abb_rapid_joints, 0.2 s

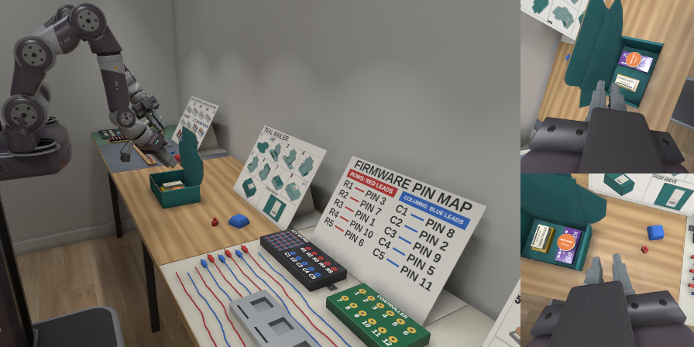R joints 4 18 28 129 -16 -34 -13, 444 -183 1001, 62 11 -78, 37 -91 17, 20. L joints -3 10 29 112 -85 -24 9, 477 77 1068, 46 -43 -78, -89 -19 -42, 10. Torso joints 782. Base. Camera 167 -1397 1396, 43 84 -34, 89 -45 1
T_ROB_R: MoveAbsJ [4.5,17.8,28.4,128.6,-16.3,-34.2,-13.4], vmax, fine, tool0;
T_ROB_R: g_MoveTo 20.2;
T_ROB_L: MoveAbsJ [-2.9,10.0,29.3,111.7,-84.6,-24.3,8.7], vmax, fine, tool0;
T_ROB_L: g_MoveTo 10.1;
Set_torso [781.9];
Set_base [0.0,0.0,0.0];

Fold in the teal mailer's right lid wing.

T_ROB_R: MoveAbsJ [11.2,18.6,26.7,123.2,-45.4,-30.9,-12.7], vmax, fine, tool0;
T_ROB_R: g_MoveTo 35.2;
T_ROB_L: MoveAbsJ [-8.6,21.3,12.7,109.6,-110.1,-25.8,32.1], vmax, fine, tool0;
T_ROB_L: g_MoveTo 0.2;
Set_torso [779.2];
Set_base [0.0,0.1,0.0];
